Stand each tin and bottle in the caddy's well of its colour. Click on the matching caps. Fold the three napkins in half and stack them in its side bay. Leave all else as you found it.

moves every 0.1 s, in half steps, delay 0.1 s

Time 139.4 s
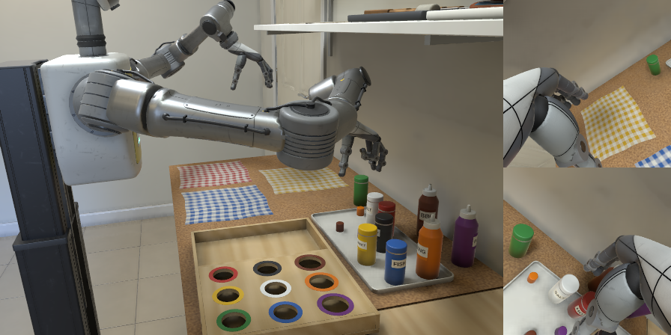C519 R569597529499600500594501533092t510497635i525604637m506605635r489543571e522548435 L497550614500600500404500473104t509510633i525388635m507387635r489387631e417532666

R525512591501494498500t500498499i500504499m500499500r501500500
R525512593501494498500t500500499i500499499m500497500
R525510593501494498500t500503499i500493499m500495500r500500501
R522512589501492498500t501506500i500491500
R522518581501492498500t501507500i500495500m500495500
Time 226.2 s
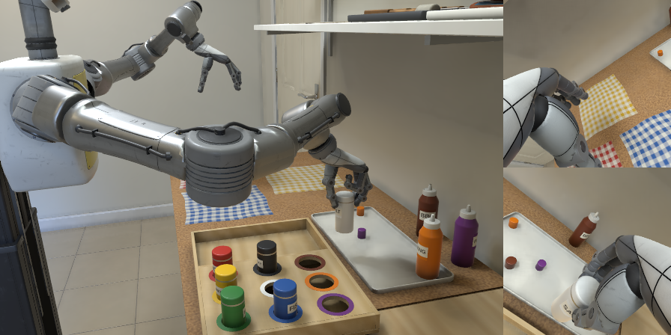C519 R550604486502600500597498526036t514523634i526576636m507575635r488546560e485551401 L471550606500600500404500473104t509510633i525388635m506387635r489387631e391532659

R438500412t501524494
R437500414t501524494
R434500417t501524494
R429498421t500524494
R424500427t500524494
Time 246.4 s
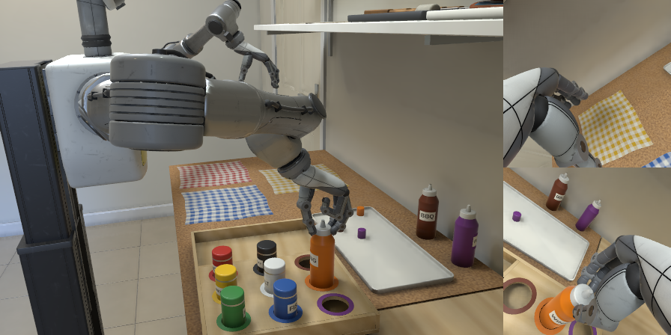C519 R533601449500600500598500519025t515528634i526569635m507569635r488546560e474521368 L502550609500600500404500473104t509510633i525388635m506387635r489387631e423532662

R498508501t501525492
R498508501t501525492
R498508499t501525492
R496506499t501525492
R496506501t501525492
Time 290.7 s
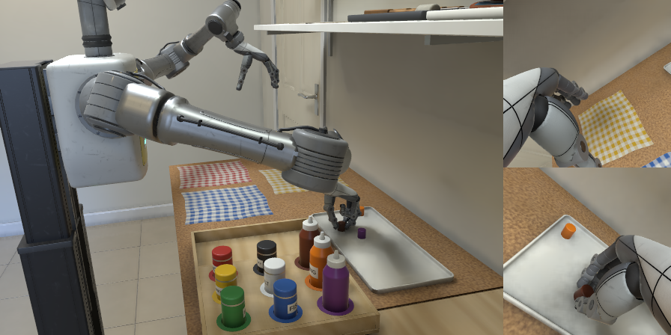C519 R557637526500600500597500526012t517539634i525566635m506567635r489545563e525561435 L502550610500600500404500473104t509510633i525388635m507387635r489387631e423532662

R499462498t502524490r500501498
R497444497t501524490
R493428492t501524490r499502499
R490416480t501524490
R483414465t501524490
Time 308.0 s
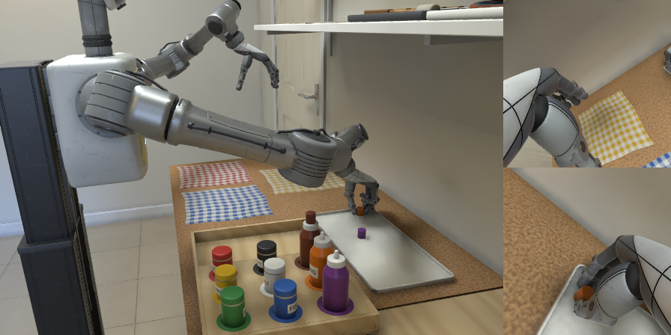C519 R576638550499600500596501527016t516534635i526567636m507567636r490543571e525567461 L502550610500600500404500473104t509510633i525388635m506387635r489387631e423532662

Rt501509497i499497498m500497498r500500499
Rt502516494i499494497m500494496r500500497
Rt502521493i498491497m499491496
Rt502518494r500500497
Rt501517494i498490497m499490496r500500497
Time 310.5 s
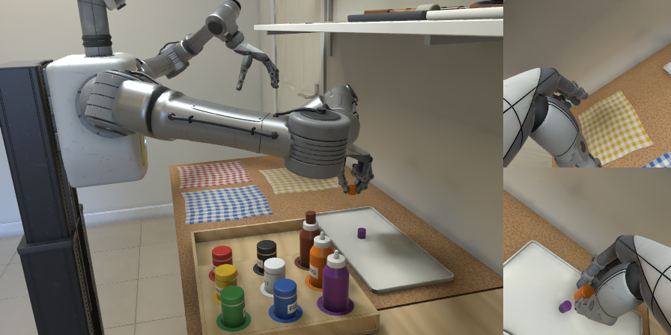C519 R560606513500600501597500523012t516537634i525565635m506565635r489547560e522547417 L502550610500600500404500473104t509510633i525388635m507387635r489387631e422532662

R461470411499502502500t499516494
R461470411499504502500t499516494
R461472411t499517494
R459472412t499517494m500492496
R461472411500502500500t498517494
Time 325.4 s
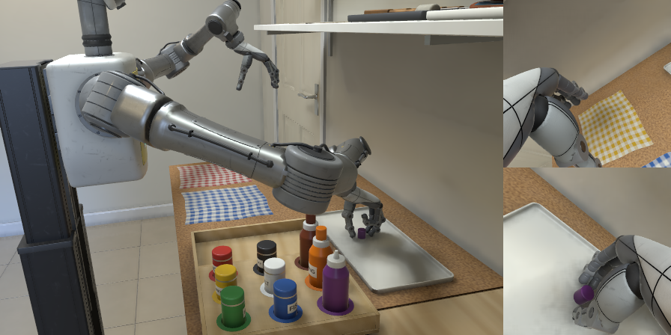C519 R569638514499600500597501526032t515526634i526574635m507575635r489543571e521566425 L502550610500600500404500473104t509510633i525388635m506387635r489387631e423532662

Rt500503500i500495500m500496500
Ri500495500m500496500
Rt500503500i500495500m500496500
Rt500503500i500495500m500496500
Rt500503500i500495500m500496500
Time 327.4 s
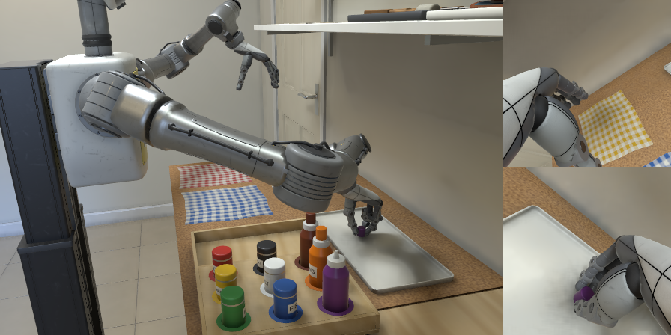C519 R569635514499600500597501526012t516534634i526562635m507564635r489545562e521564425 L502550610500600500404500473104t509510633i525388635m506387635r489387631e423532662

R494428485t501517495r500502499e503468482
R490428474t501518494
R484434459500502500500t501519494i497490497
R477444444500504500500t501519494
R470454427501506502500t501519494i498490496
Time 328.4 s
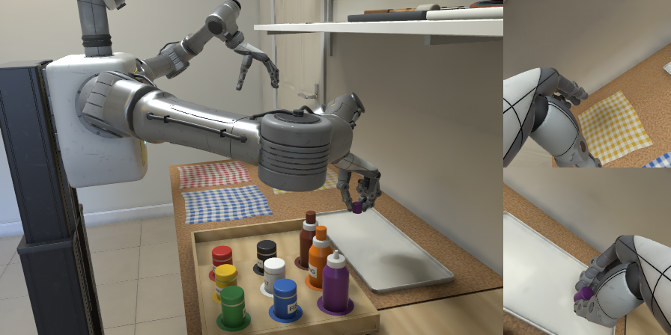C519 R559607489500600501598500520012t516535634i526561636m507564635r489547560e512544398 L502550610500600500404500473104t509510633i525388635m507387635r489387631e423532662

R466462412499506502500t501519494
R464462413499506502500t501519494
R464464413499506502500t501519494
R465468410500506500500t501519494
R465474408t501519494
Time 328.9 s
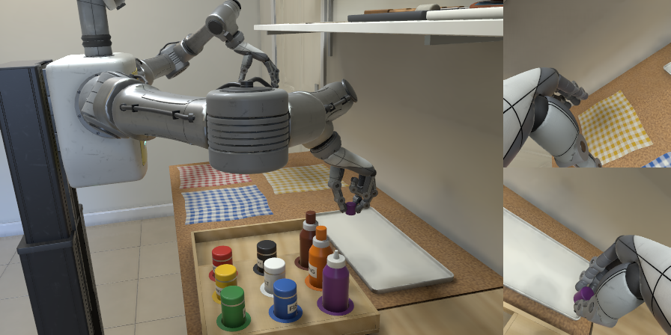C519 R550597466499600500599501515012t516535634i526561636m507564635r489547560e496531380 L502550609500600500404500473104t509510633i525388635m506387635r489387631e423532662

R463478409501502502500t501519494
R463484409t501519494
R463490411t501519494
R467496418t501519494
R471500429t501519494
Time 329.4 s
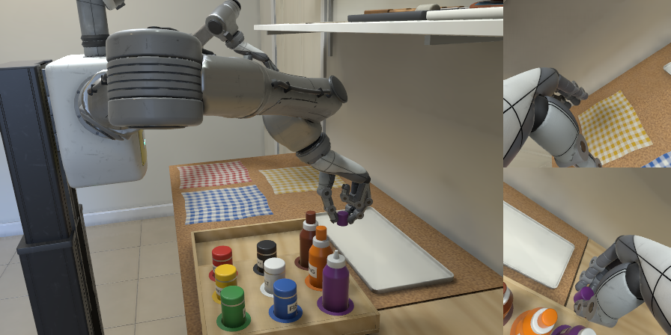C519 R541593442499600501599501513012t516535634i526561636m507564635r489547560e471514368 L502550609500600500404500473104t509510633i525388635m506387635r489387631e423532662

R478506446t501519494
R485512463t501519494
R490518480t501519494
R494518493t501519494
R498510499t501519494
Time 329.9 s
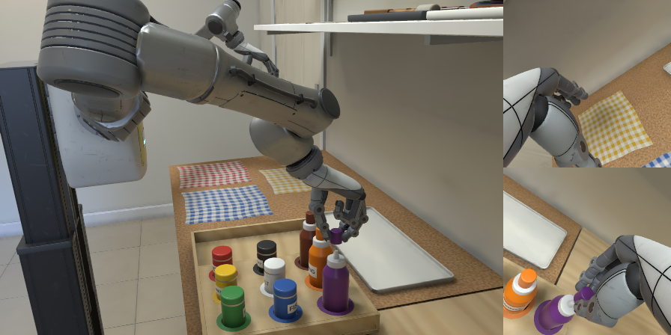C519 R536595429499600501599501513012t516535634i526561636m507564635r489547560e460505367 L502550609500600500404500473104t509510633i525388635m507387635r489387631e423532662

Rt501519494
Rt501519494
Rt501519494
Rt501519494
Rt501519494
R496498501t501519494
R497498503t501519494
Rt501519494
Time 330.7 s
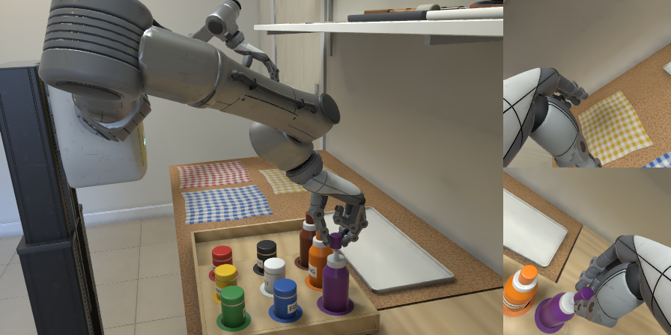C519 R536597429499600501599501513012t516535634i526561636m507564635r489547560e460506367 L502550609500600500404500473104t509510633i525388635m507387635r489387631e423532662

Rt501519494
Rt501519494
Rt501520493
R498500499501502498500t502529488i497486494m499486493
R498502501503502495500t502530488i497485494m499485493
R498504501505500494500t502531487i497484493m499484492
R498504501507500494500t502531487
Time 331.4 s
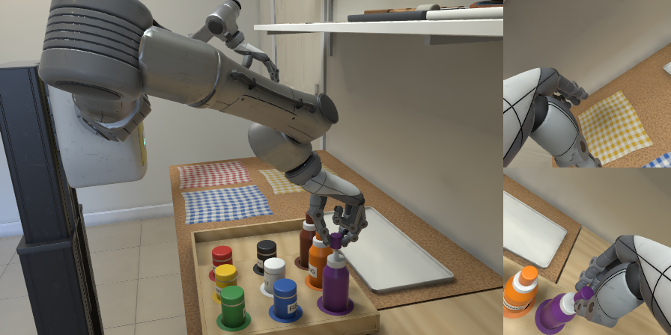C519 R536597430501600502599499512011t516535634i526561636m507564635r489547560e460506367 L502550609500600500404500473104t509510633i525388635m507387635r489387631e423532662

R500504500t502530487
R498506501t502530487i495485494m498483492
R498506501t502530487
R498506501t502530488
R498504499t502529488
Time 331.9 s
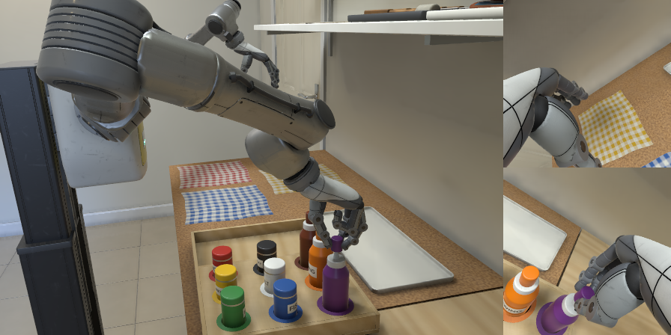C519 R536599430503600504599496512010t516536633i526561636m505563635r489547560e460506367 L502550609500600500404500473104t509510633i525388635m507387635r489387631e423532662

R498504499t502529488i496483493
R498504501t502530488
R498506501t502530488
R498506501t502530488
R498504499t501530487
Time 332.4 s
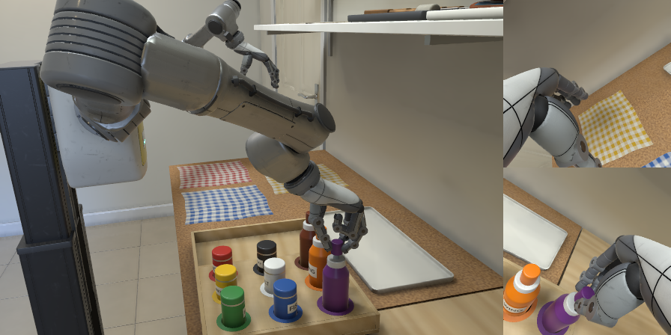C519 R536600430503600505599496512010t516536634i525561636m504563635r489547560e461507367 L502550609500600500404500473104t509510633i525388635m506387635r489387631e423532662

R498504499t501530487
R498504501t501530488
R498504501t501530488
R498504501t501530488
Rt501530487
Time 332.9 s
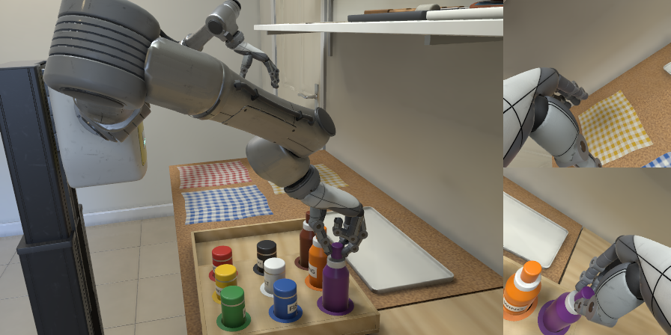C519 R536602430503600504599496512010t516536634i525561636m504563635r489547560e462508367 L502550609500600500404500473104t509510633i525388635m507387635r489387631e423532662

R496502501t501530487
R496502501t500530487
R498504501t500530488
Rt500529488
R498506499t500529488
R498508499t500530488
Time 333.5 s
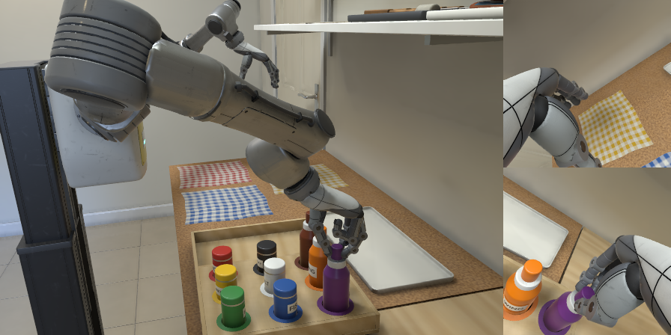C519 R536603430503600504599496512010t516536634i525561636m504563635r489547560e462508367 L502550609500600500404500473104t509510633i525388635m507387635r489387631e423532662

Rt499529488
R498508501t499529488
R498510499t499529488
Rt499530488
R498512499t499530488
Rt499529488
R498514499t498529487
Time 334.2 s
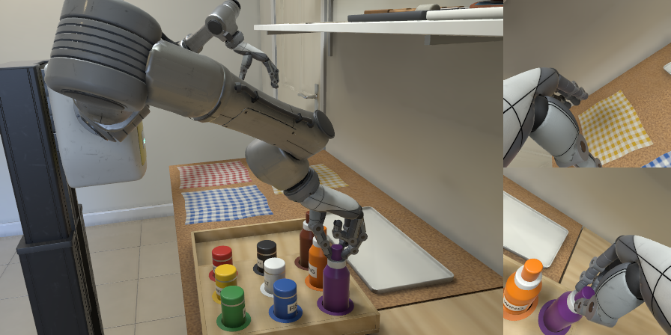C519 R536603430504600504599496512010t516536634i525561636m504563635r489547560e462508367 L502550610500600500404500473104t509510633i525388635m507387635r489387631e423532662

R498516499t498529487
Rt503530487m501485493
R499500498500500500500t503530488
R498500499t503530488
Rt503530488
Rt503531488
Rt503531488
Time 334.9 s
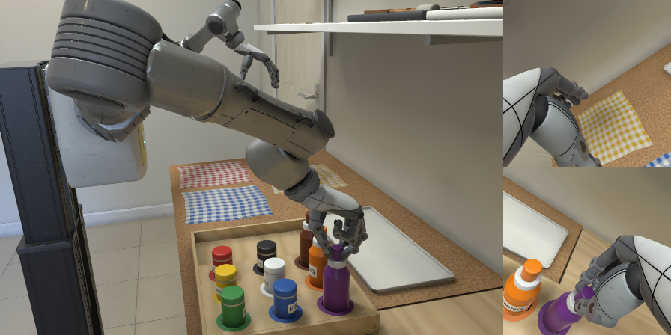C519 R536603430504600504599496512010t516535633i525561636m505563635r489547560e462508367 L502550609500600500404500473104t509510633i525388635m506387635r489387631e423532662

Rt503531487
R498502501t503530487
R498498501t503530487
R498496501502500501500t503530487
R498494501t503530487
R498492499t503530487
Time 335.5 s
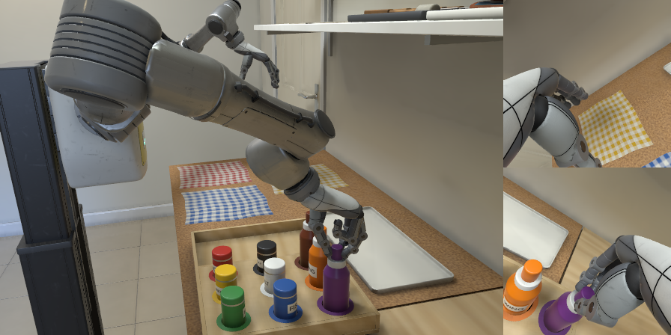C519 R536603430503600505599496512010t516536634i525561636m505563635r489547560e462508367 L502550609500600500404500473104t509510633i525388635m506387635r489387631e423532662

Rt503530487
R496492501t503530487
Rt503530487
Rt504530487m501484492
Rt504530487
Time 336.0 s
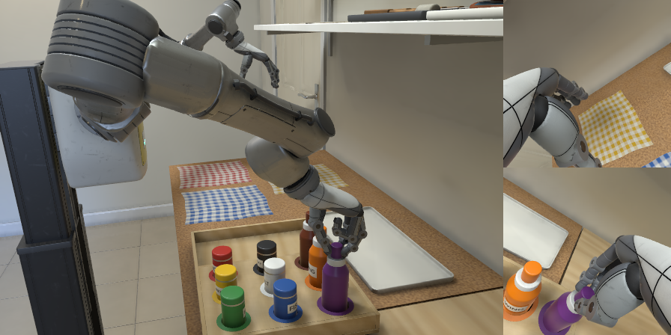C519 R536602430503600505599496512010t516536634i525561636m505563635r489547560e461507367 L502550609500600500404500473104t509510633i525388635m506387635r489387631e423532662

Rt504530488
Rt504530487
Rt504530487m499483491
R498500501t504531487
R498504501t504531487
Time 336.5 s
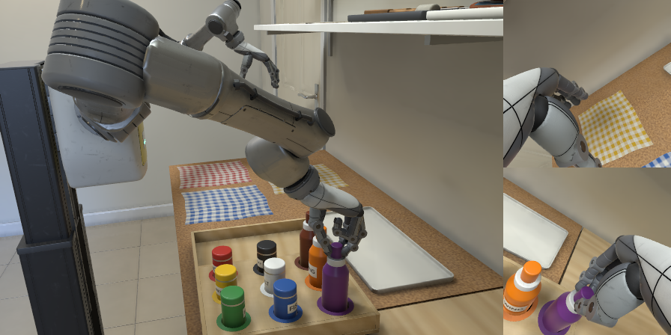C519 R536602430503600505599496512011t516536634i526561636m507564636r489547560e461507367 L502550609500600500404500473104t509510633i525388635m506387635r489387631e423532662

R498504501t504530487
R496504501t504530487
Rt504531487
Rt505531487
Rt505531487
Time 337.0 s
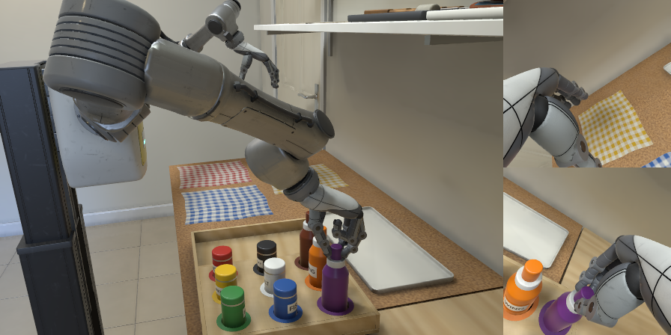C519 R536603430504600505599496512011t516536634i526561636m506564635r489547560e462508367 L502550609500600500404500473104t509510633i525388635m507387635r489387631e423532662

Rt505531487
R498498501t505531487
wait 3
Rt505529488i497485493m499484491
Rt502515495i498493497m500492496
Rt500499500i500501500m501500500
Rm501501500
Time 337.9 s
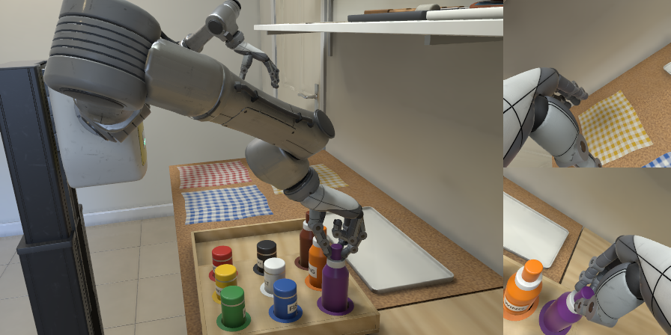C519 R536603430503600505599496512011t516536634i526561635m506564635r489547560e462508367 L502550609500600500404500473104t509510633i525388635m506387635r489387631e423532662

Ri500501500
Rt500500499m500501500
Rt500499500i499501500m500501500
Rt499496500i500506500m500505500r500499501
Rt499492500i500513499m500509499r500498505
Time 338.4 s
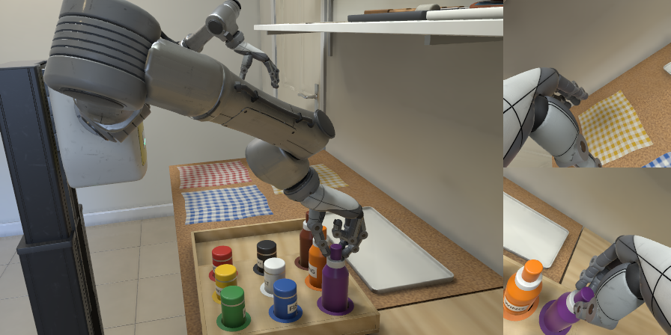C519 R536603430503600505599496512017t516532634i526564636m507566636r489547560e462508367 L502550609500600500404500473104t509510633i525388635m507387635r489387631e423532662

Rt498489500i500513500m500511500r500497507
Rt499493500m500507500r500498507
Rt500499500i500502500m500502500r500499506
hold
hold
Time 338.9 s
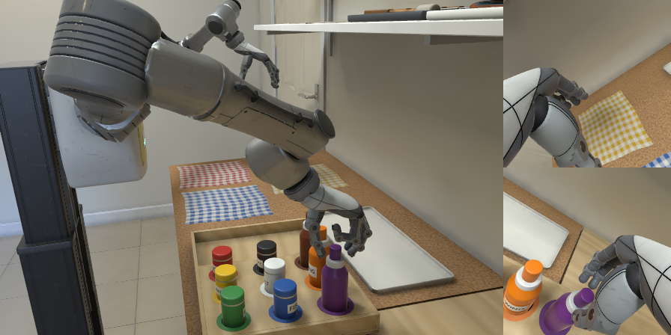C519 R536603430503600505599496512038t514523634i526577636m507577635r489544570e462508367 L502550609500600500404500473104t509510633i525388635m507387635r489387631e423532662

Rr500500501
R498490499498498501500
R498478501
R500458500497498503500
R499442502495496504500
R499442511495494504500
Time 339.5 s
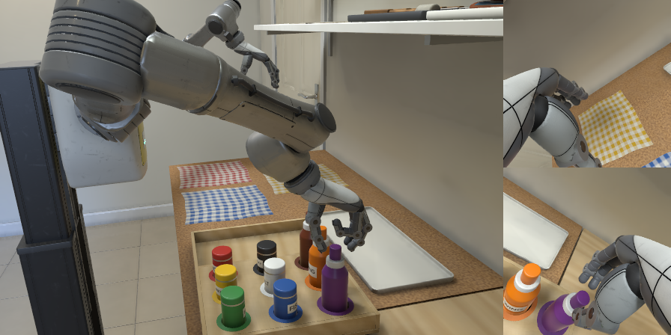C519 R536598430502600504599497513036t514524634i526576635m507577635r489544571e460506367 L502550609500600500404500473104t509510633i525388635m507387635r489387631e423532662

R500450521497496503500i500501500m500501500
R504466536499498502500
R507480550499498502500t500498500i500502500m500502500
R508492571
R509498587500498500500i500502500m500502500
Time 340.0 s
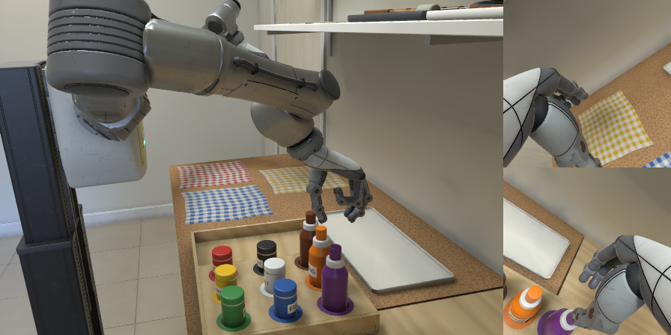C519 R537587439499600500599501517038t514523634i526578635m507578635r489544571e466509368 L502550609500600500404500473104t509510633i525388635m507387635r489387631e423532662

R509500595t500498500i500502500m500502500
R509500600500498500500m500502500
R509500602t500498500i500502500m500502500e607566550
R509500602499498498500t500498500
R509498600499498498500t500498500i500502500m500502500
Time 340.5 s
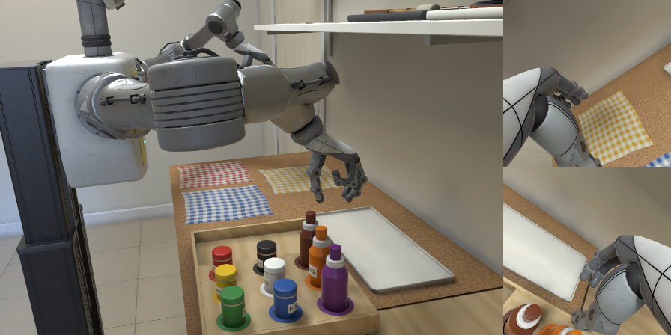C519 R540588461499600501598501518043t514521634i526580635m507581635r489544571e487524375 L502550609500600500404500473104t509510633i525388635m507387635r489387631e423532662

R507500596
R508500583500498500500t500498500i500502500m500502500
R506500569
R504498549
R501498531501498498500
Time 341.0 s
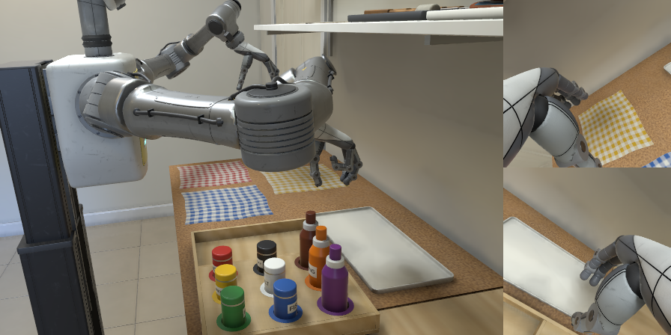C519 R543588485499600500598501519048t513519634i526583635m507583635r489544571e508535392 L502550610500600500404500473104t509510633i525388635m507387635r489387631e423532662

R498498513
hold
hold
hold
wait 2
R499500498
